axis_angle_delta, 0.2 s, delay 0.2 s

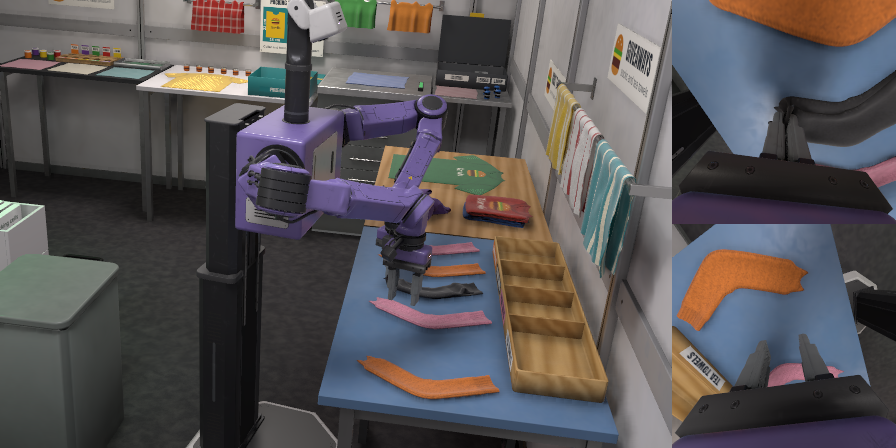R 399 -241 942, 0 0 -100, -99 13 0, 42. L 310 94 834, 0 0 -100, 94 -33 0, 7. Base. Camera 637 -1746 1709, -24 90 -37, 96 28 6

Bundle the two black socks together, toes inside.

right position: 0.0 0.0 0.1
left position: 2.5 -0.8 2.2; rotation: 0.00 -0.01 1.00 5.5; gripper: 0.8
base: 0.0 0.0 0.0
